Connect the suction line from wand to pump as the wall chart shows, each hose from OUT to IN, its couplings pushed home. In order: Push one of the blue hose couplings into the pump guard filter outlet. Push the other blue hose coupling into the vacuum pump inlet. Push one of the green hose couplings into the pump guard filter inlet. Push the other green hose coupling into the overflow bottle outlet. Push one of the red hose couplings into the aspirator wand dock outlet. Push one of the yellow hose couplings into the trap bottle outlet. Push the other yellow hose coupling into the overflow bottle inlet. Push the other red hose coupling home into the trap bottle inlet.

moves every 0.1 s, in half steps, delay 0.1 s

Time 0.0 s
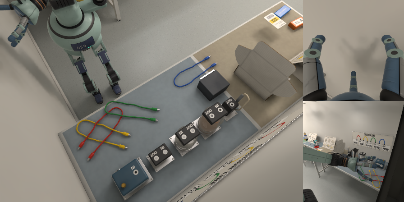C565 R362633380442507419423528558142t500418647i571541647m429541647e368584499

hold
B503501501
B510504502
B519509504
B529514506
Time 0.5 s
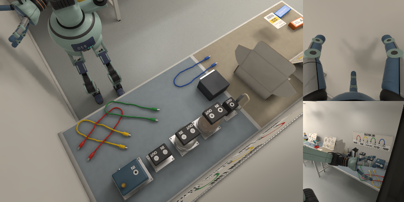C565 R364632378442507419423528557142t500418647i571541647m429541647e369584497

B538517508
B546520510
B551523511
B556526512
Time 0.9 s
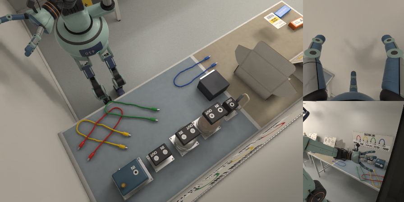C565 R382633366444507417421528555142t500418647i571541647m429541647e382584487

B560528513
B561529514
B561528514
B559527513
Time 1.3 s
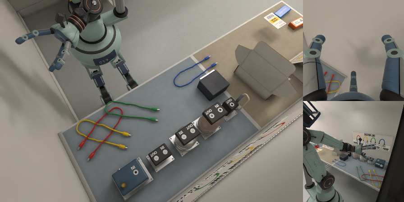C565 R410633349447507415419527552142t500418647i571541647m429541647e404584470

B556526512
B552524511
B545521510
B538517509
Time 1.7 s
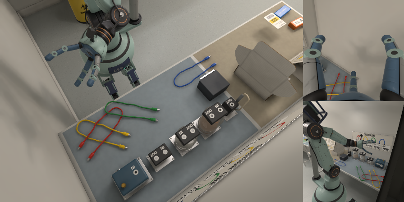C565 R436633334450507413417527549142t500418647i571541647m429541647e426584454

B530513507
B522510504
B512506502
hold
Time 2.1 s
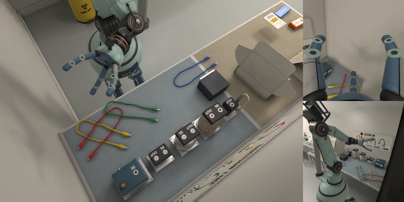C565 R448633326452507413417527548142t500418647i571541647m429541647e439584446

hold
hold
hold
hold
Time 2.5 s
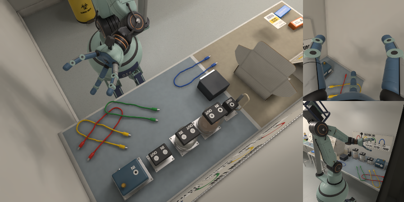C565 R448633327452507412417528548142t500418647i571541647m429541647e439584445

hold
hold
R513510511502496491500t500511500i491495500m509495500
R529522526506492480500t500512500i490494500m510494500
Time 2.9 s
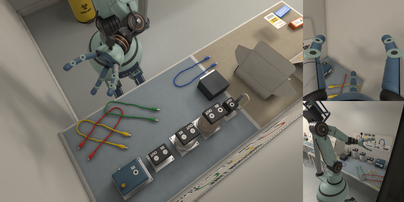C565 R448633327452507412417528548142t500418647i571541647m429541647e440584445

R542532540509490469500t500511500i490495500m510495500
R550540546513488460500t500507499i491495499m509495499
R554542547517490457500t500506500i491495500m509495500
R552540546519492457500t500505500i491494500m509494500
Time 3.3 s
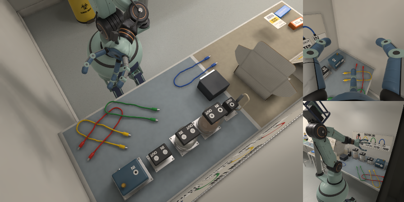C565 R458641336464524410422545544117t500433647i557533647m443533647e430586449

R551538544518494455500t500506500i490494500m510494500
R549536542521498456500t500507500i490494500m510494500
R546536541525502457500t500508500i490494500m510494500
R546536539525504457500t500508500i490494500m510494500
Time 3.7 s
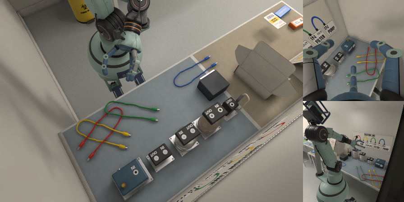C565 R470650345478547414438561549095t500440647i546526647m454526647e420588448

R546536539527506459500t500508500i490494500m510494500
R545534537528510461500t500508500i490494500m510494500
R545534537530514462500t500508500i489494500m511494500
R543536537531516464500t500511500i489494500m511494500
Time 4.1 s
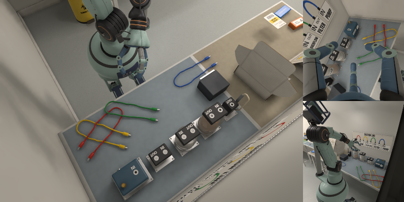C565 R480658354491567427462566565071t500450647i535520647m465520647e417589446

R543534537531518464500t500512500i489494500m511494500
R543532535531520464500t500512500i495497500m505497500
R541534536534522468500t500512500i495497500m505497500
R541534536534524470500t500513500
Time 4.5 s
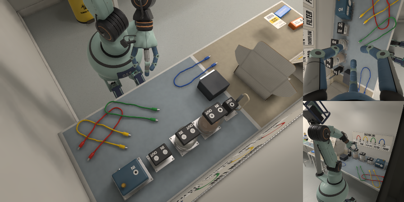C565 R490666363502583445488555583046t500464647i524514647m476514647e420588444

R543532535532526470500t500508497i487492495m513492495
R541534536534528470500t500504500i499500500m501500500
R541534536535532472500t500502500
R543534535535532473500
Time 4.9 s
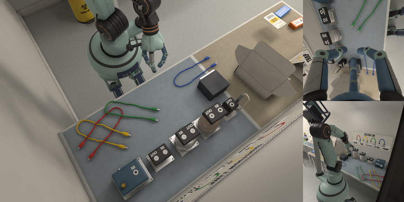C565 R500673371513593465517532593029t500473646i518510645m482510645e426586442

R543536535535534473500
R541534536535534475500
R541536538538536477500i501500500
R543536537538536479500
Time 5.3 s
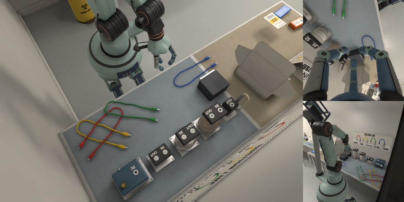C565 R510681379525596486544502590035t500475646i521513647m478513647e433584439

R544536539539538481500
R544538541539538483500
R546540541540540485500
R549540542540542489500
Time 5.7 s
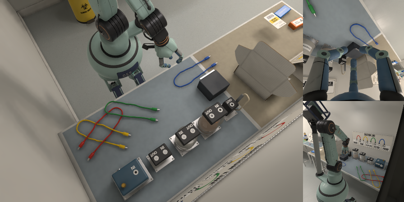C565 R520689388537593504566471570035t500475646i522513647m478513647e440583433

R552542546543542492500
R554546549544542494500
R559548552544544496500
R562552556543546500500
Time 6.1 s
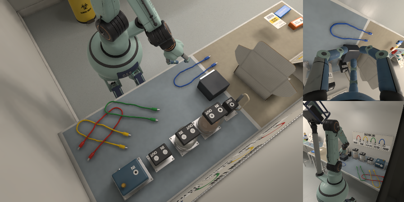C565 R532698398546587520580450532035t500475646i522513647m478513647e451583423

R567554559542544505500
R569556560539542508500
R567556560535540510500
R568558562531536511500
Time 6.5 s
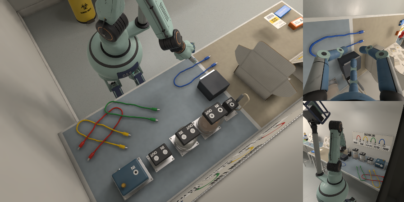C565 R547710410550581529586451489035t500475646i522513647m478513647e468587412

R567562560527532512500
R564564555524530513500
R553564543518526514500
R538562530513520513500
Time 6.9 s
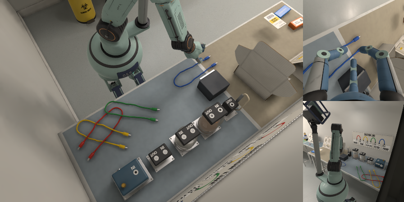C565 R561724422550580533584464459035t500475646i522513647m478513647e488595408

R523546519508512506500
R513530511502504502500i499499499m501499499
R505514505t500507498i490495496m509494496
Rt500502500i498499500m502499500
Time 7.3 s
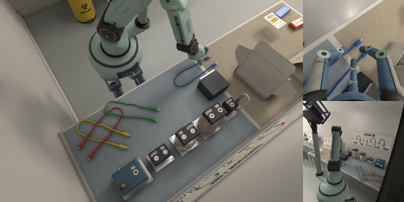C565 R566733426548581533582471451034t500475646i522512646m479512646e500603408

Rt500509497i488493495m512493495
Rt500498501i503502502m497502502
hold
hold
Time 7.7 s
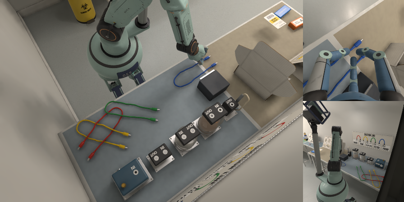C565 R566733426548581533582471451021t500480645i515509645m485509645e501603408

hold
hold
R525522513505502493500
R549542524509504488500
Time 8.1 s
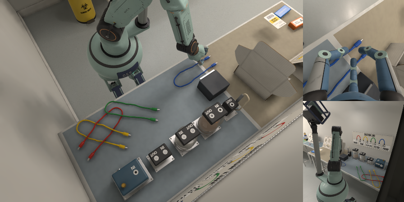C565 R566734426549580533582470451030t500477646i520512647m481511647e501603408

R541542519
R518526508t500504500i496497500m505497500
R502516502
R500512500t500505500i495497500
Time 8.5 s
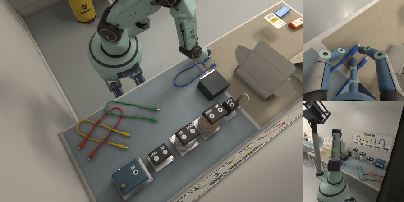C565 R573741430553577536580468449027t500479646i518511647m482511647e510611407

R500512500t500504500i495497500m505497500
R500510500t500504500i495497500m505497500
R500508500t500504500i495497500m505497500
R500508500t500504501i495497500m505497500
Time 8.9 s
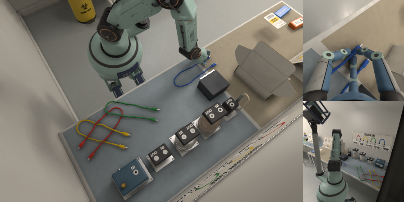C565 R573743430553577536580468449014t500485646i513507647m488507647e512613407

Rt500503501i499500500m505497500
Rt500504500i498500499m506496499
Rt500505500m501499499
Rt500505500
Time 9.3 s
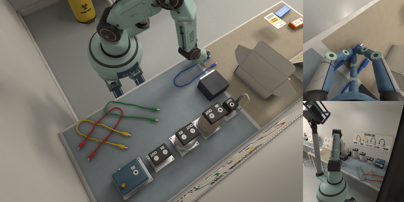C565 R573743430554576536580468449010t500489647i514508648m491506648e512613407

Rt500503500
Rt500504498i492495496m508493496
Rt500505497i489493495m511491495
R502502500500500500500
R502482500502502500500
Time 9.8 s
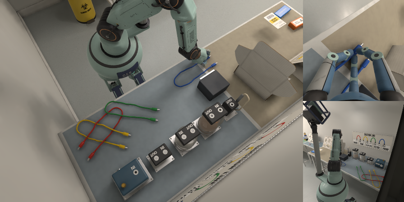C565 R573743430554576536580468449009t500491647i514508648m491507648e512613407

R500458498504506499500
R491428486512516499500t500506497
R482408467520524497500m510493494
R472410449524532499500
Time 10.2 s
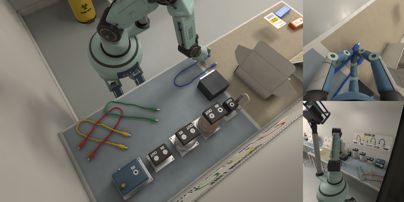C565 R573734429557574536576470443003t500490647i507504645m492506648e505607407

R467420438527538502500
R463426430530542503500
R461432427532542505500
R460438425534544506500
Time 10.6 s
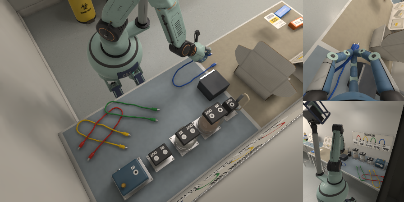C565 R566716415566567533557484419003t500490647i507504645m492506648e487596405

R457444422536546506500
R456452416539546508500
R455460412541546509500
R454468408544548512500
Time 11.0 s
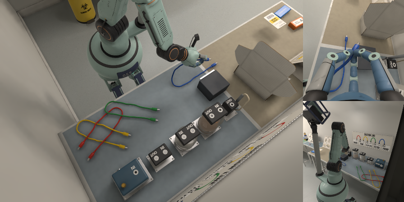C565 R556703398574562527527510404003t500490647i507504645m492506648e473590406

R452476406544548514500
R452480406544546514500
R451480404546546514500
R451480404547546516500
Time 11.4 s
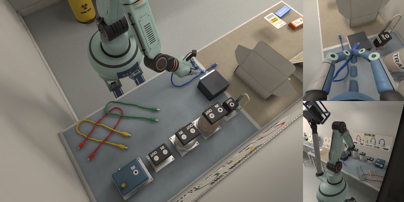C565 R545697377577561521491543410003t500490647i507504645m492506648e467589405

R451480404547544516500
R451482404545542516500
R453482404543540519500
R453480404541538519500
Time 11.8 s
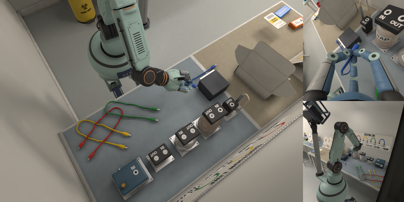C565 R534693356576562518460567438003t500490647i507504645m492506648e464590400

R451480404539538520500
R451480404537536520500
R451482404536536523500
R451484403534536523500
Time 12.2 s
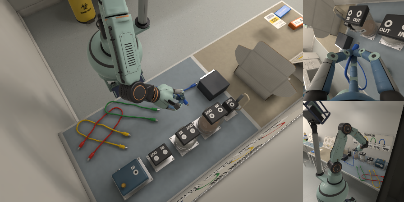C565 R523688336572568517437573474003t500490647i507504645m492506648e463593392

R453488404532536523500
R453498404529536526500
R451506403527536527500
R451514403526536525500
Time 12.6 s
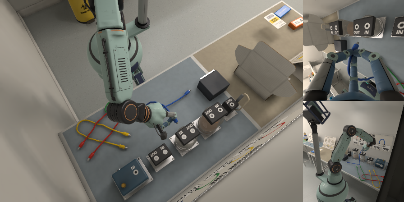C565 R512686314563576516423563510003t500490647i507504645m492506648e462599381

R454524406524536525500
R455536410522536526500
R458548417520534524500
R469556437519526520500
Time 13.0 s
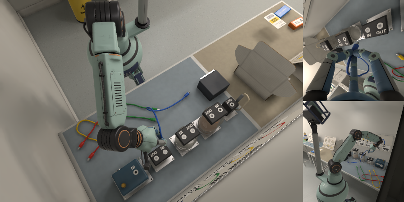C565 R501691294553583516420543542003t500490647i507504645m492506648e460611365

R480560459518520516500
R492550481513514511500
R499534496508508508500
R502516502m509493495
